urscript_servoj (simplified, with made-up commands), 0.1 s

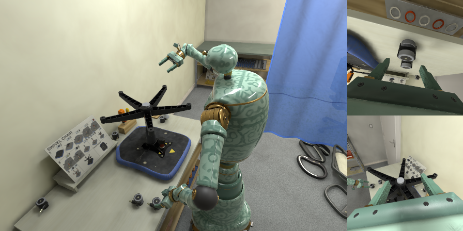R joints 74 60 -37 117 118 -67 -2, 491 -170 1299, 51 78 -37, 86 -43 27, 81. L joints -19 65 -41 105 -36 -37 -61, 296 394 730, 71 -1 -70, 1 100 0, 79. Torso joints 369. Base. Camera -69 916 1745, 35 -74 -57, -92 -40 -5
right: servoj([1.2918, 1.0431, -0.6438, 2.0340, 2.0563, -1.1677, -0.0353])
right: rq_move(67)
left: servoj([-0.3262, 1.1342, -0.7178, 1.8295, -0.6252, -0.6416, -1.0614])
left: rq_move(71)
set_torso([0.369])
set_base([0.000, 0.000, 0.0000])

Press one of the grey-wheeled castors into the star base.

left: servoj([-0.3232, 1.1331, -0.7182, 1.8283, -0.6236, -0.6404, -1.0632])
set_base([0.000, 0.000, 0.0001])
